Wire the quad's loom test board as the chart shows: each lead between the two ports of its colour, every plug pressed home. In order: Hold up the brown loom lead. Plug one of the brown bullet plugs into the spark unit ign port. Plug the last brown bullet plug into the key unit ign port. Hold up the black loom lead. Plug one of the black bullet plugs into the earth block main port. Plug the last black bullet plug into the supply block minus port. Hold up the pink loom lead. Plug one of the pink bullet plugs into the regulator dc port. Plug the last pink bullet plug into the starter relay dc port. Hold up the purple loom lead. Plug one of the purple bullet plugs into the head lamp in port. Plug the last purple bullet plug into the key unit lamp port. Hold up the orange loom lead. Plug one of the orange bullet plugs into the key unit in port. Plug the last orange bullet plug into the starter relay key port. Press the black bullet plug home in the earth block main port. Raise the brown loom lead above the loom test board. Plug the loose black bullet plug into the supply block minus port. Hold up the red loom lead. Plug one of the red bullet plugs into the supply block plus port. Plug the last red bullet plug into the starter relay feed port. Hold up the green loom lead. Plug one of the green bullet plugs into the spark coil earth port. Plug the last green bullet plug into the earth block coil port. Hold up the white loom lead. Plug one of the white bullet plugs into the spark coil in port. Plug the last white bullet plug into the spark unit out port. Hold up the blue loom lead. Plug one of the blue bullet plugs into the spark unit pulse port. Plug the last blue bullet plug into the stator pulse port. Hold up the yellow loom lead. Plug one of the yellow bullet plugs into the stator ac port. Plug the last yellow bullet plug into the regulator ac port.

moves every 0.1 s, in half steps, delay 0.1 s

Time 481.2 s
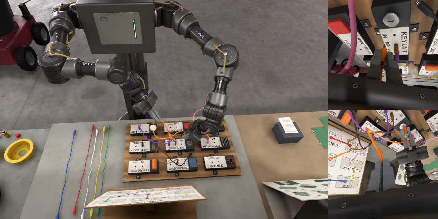C552 R494687381552579468552500585003e396625399 L525736385450584520463500407010e564638424

L483520486
R500498502500500500500 L494508497
L500500500
hold
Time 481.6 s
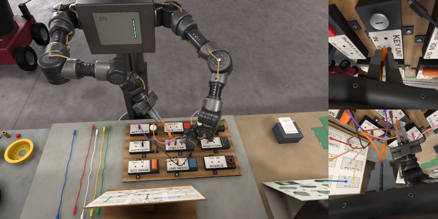C552 R494687381553579468552500585003e396626399 L523738383450585520463500407010e561640422

hold
hold
hold
R498500500
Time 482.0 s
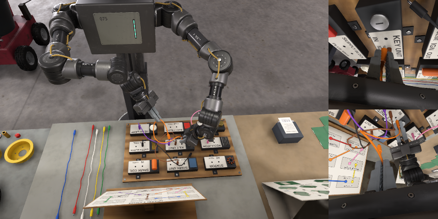C552 R494687381553579468552500585003e396626399 L523738383450585520463500407010e561640422

hold
hold
hold
hold
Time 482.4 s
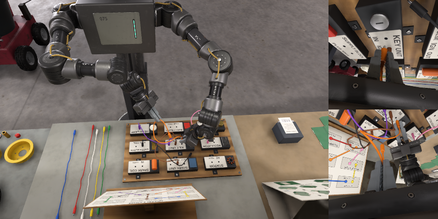C552 R494687381553579468552500585003e396626399 L523738383450585520463500407010e561640422

hold
hold
hold
L498510500498500496500
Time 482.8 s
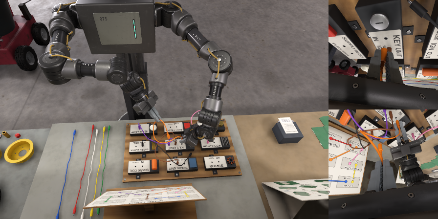C552 R494687381553579468552500585003e396626399 L523738383450585520463500407010e561640422

L496522500497500492500
L496526500
L498522498
L500520500
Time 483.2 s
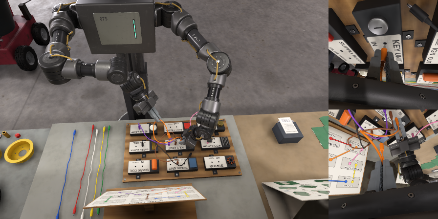C552 R494687381553579468552500585003e396626399 L522742383453586519463500407010e560643422

L500524500
L500530500
L500536500
L500538500
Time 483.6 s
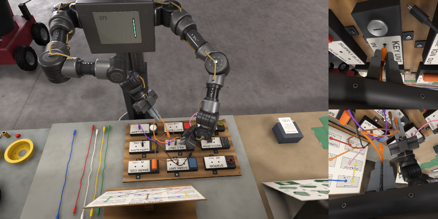C552 R493687382553578467552501585003e396626399 L522743383452586518463500407011e558644421

L500536500500500496500
hold
hold
hold
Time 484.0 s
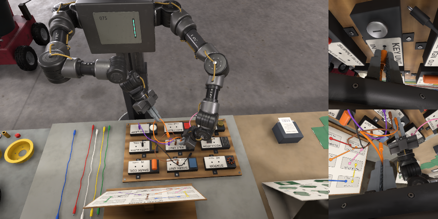C552 R493687382553578467552500585003e396626399 L522744383453586519463500407010e558644421

hold
L502514500
L502498500
L502480502e516474505
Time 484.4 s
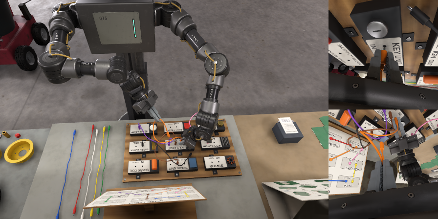C552 R493687381553579467552500585003e396626399 L522744383454587518463500407010e559644422

L507462505
L516452519
L525452534
L530456537
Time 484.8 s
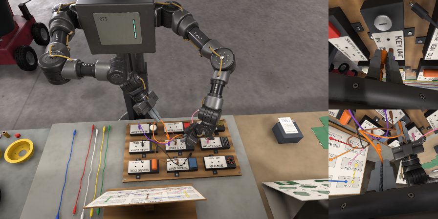C552 R493687381553579468552500585003e396626399 L525735386454587518463500407010e566636425

L531458535
L529464530
L520474522
L500492504
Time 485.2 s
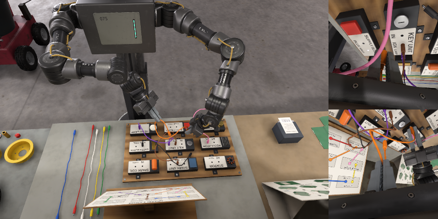C552 R494687381552579468552500585003e396626399 L531728392454587518463500407010e575631432

L483512486
L473528472
L473534470
L475536472
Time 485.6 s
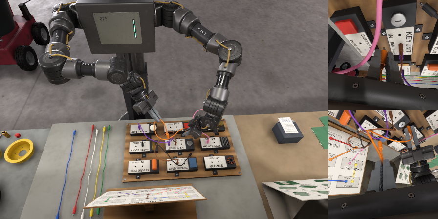C552 R494687381553579468552500585003e396626399 L527732388454587519463500407010e569634427

L478536474
L480532478
L482526482
L489514489
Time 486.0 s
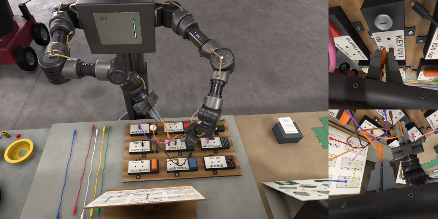C552 R494687381552579468552500585003e396626399 L523739383454587519463500407010e562640422

hold
hold
hold
hold
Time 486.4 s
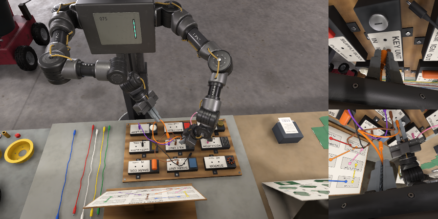C552 R494687381553579468552500585003e396626399 L522739383454587518463500407010e561640422

hold
hold
hold
L500500500
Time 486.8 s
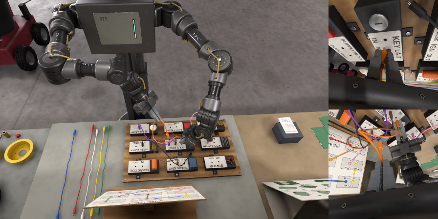C552 R494687381553579468552500585003e396626399 L522739383454587518463500407010e561640422

hold
hold
hold
hold
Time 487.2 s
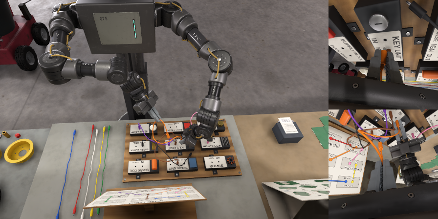C552 R494687381553579468552500585003e396626399 L522739383454587518463500407010e561640422

hold
hold
hold
hold
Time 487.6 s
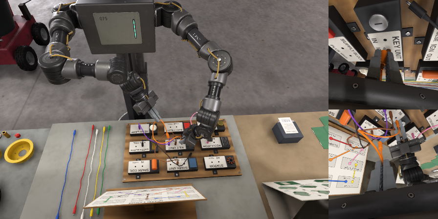C552 R494687381553579468552500585003e396626399 L522739383454587518463500407010e561640422

hold
R490490505 L500480500
R479480508 L500458500
R471472511 L504438500
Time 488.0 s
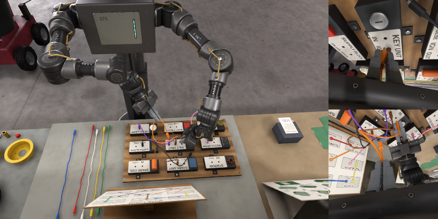C552 R492686381553579468552500585003e394624399 L523736382454587518463500407010e563637423

R469472513 L506428499
R471472513 L512414497e521442508
R471474513 L514406495e519434506
R471472511 L516404495e517432509
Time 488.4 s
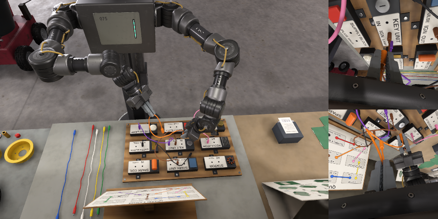C552 R486680384553579467552500585003e389621398 L525719382454587518463500407010e567626425

R471472511 L516402495
R473474511e478472500 L516402495
R477478510 L516404495
R487486507 L514420495
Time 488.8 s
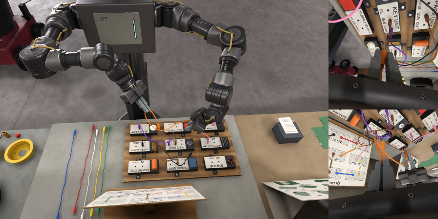C552 R480675386553579467552500585003e384616398 L528699381454587518463500407010e570614427

L510442495
L504472498
L502490498
hold
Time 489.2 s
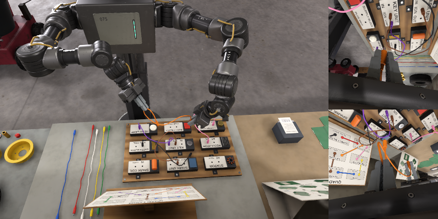C552 R480674386552579468552500585003e383615398 L529691380454587518463500407010e569609428

hold
hold
hold
hold
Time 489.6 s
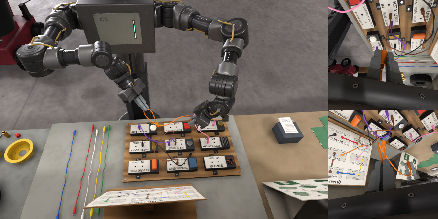C552 R480674386553579468552500585003e383615398 L529691380454587518463500407010e569609428

hold
hold
R476502496500496502500 L476502502500494498500
R447504495501490506500 L448504503502484496500
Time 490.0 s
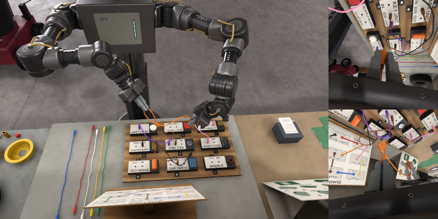C552 R479674386552579468552501586003e382615398 L528691380454587518464500407010e569609428

R407508490501484510500 L410506502501474492500
R378512485501480512500 L380506503501464490500e495516492
R358514483501476514500 L360508505501458488500
R352514483503472514500 L354508505501456490500
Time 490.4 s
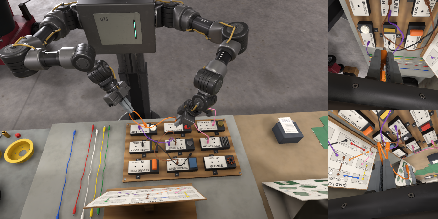C552 R456676383550583475539504592003e361616399 L506693380457590508487503401010e568613426

R352514483503472514500e373496536 L354508505499456492500
R354516481503472514500 L356510503499454494500
R354514481503470512500 L354510503500454496500e409512444
R354514483503470512500 L356508505498454496500e397508445
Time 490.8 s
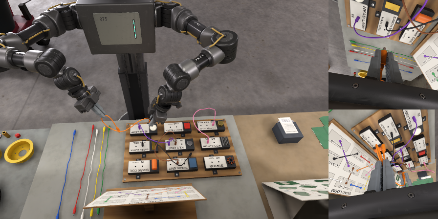C552 R426680380546588487519505598002e336616407 L476695381462592495519503402010e554617416

R350514484503470510500 L352508505498454498500e385508448
R352516483503472510500 L354508505498454498500
R352512481503472510500 L356508503496454500500
R356512483503470510500e455484536 L358508505494454503500
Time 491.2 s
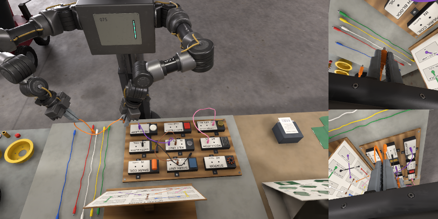C552 R395682376542591497498504600002e320616417 L446697382467593482550501413010e527619406

R362512484505470508500e470480527 L364510504494456505500
R376512487505474506500e482468520 L378506505494460505500
R405510489502480504500e493474511 L408506504496470504500
R437504492500486504500e498484504 L440502501498480502500
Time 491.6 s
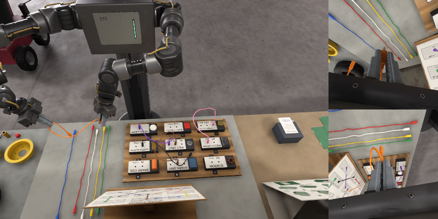C552 R369685373538592507480501598002e315611422 L420698383471591470572500430010e500621404

R472502497e502492500 L474502500498490502500
Re504496498
hold
hold
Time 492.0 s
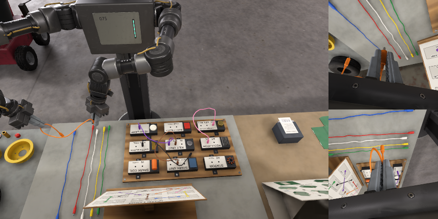C552 R366685372537593509477500597002e315610422 L417699383471590468575500433010e495621405

hold
hold
L498504500
L502522500
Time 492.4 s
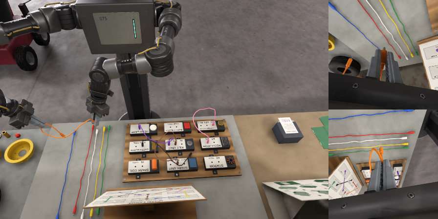C552 R365685372537593509477500597002e315610422 L416699383472590468574500433010e495621405

L502546500
L502570500
R502500500500498500500 L500586500
R506500503494488503500 L500594500e491562507
